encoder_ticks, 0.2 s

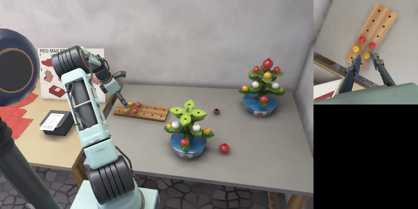R joints -36 46 -17 82 -7 48 80, 607 188 84, 20 -23 -95, -77 -64 -1, 37. Torso joints 288. Base. Camera -312 -261 890, 73 22 -64, 20 -97 -10
1633,2572,1859,2981,1971,2599,2955,37,288,0,0,2048

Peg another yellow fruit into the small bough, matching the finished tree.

1633,2595,1860,2986,1973,2573,2961,37,288,0,0,2048
